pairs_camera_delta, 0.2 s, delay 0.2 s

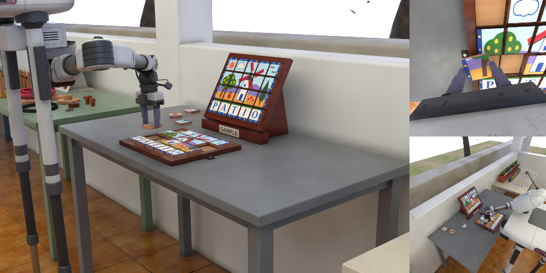R -203 -52 1983, 4 97 25, 73 15 -67, 55. Base. Camera 512, -3 -97 -25

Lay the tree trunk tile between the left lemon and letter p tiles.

position x=+8 y=+21 z=-28 rotation rx=+0.0 ry=+9.9 rz=+2.3 grip=-5 | base forward=+0 left=+0 turn_left=+0.0
